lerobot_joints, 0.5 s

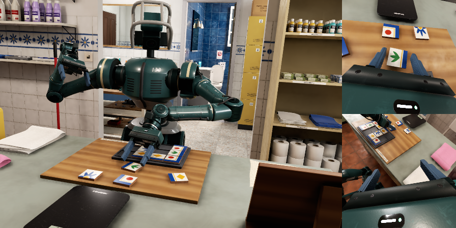R joints 10 64 44 144 -71 92 -11, 302 -255 251, 57 54 -62, 80 -52 29, 110. L joints 70 43 -82 107 -151 58 64, 591 130 43, 78 -19 -60, -23 -97 0, 66. Torso joints 341. Base. Camera 1425 441 413, -95 -22 -23, -23 97 5
{"right_j1.pos": 10.0, "right_j2.pos": 64.1, "right_j3.pos": 44.4, "right_j4.pos": 143.8, "right_j5.pos": -70.6, "right_j6.pos": 91.8, "right_j7.pos": -10.5, "right_grip.pos": 100, "left_j1.pos": 70.3, "left_j2.pos": 43.5, "left_j3.pos": -81.9, "left_j4.pos": 107.3, "left_j5.pos": -151.5, "left_j6.pos": 57.7, "left_j7.pos": 64.2, "left_grip.pos": 60, "t1.pos": 340.7, "forward.pos": 0.0, "left.pos": 0.0, "turn_left.pos": 0.0}

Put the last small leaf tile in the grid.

{"right_j1.pos": 10.0, "right_j2.pos": 64.1, "right_j3.pos": 44.4, "right_j4.pos": 143.8, "right_j5.pos": -70.6, "right_j6.pos": 91.8, "right_j7.pos": -10.5, "right_grip.pos": 100, "left_j1.pos": 68.9, "left_j2.pos": 43.3, "left_j3.pos": -82.0, "left_j4.pos": 106.6, "left_j5.pos": -153.0, "left_j6.pos": 56.7, "left_j7.pos": 64.8, "left_grip.pos": 60, "t1.pos": 340.7, "forward.pos": 0.0, "left.pos": 0.0, "turn_left.pos": 0.0}
